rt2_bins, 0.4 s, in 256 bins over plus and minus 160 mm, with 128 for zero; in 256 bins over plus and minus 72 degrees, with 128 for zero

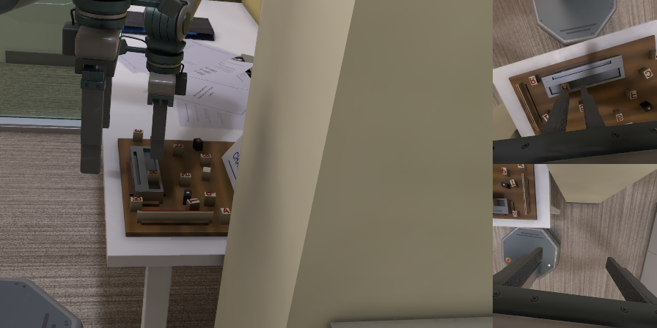R 333 -403 272, 0 0 -100, 0 -100 0, 128. L 422 -62 95, 1 0 -100, 2 100 0, 24. Camera 404 -1240 686, 15 88 -45, 99 -10 13

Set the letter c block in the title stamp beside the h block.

0 128 128 128 128 128 128 0 127 203 129 128 128 70 195
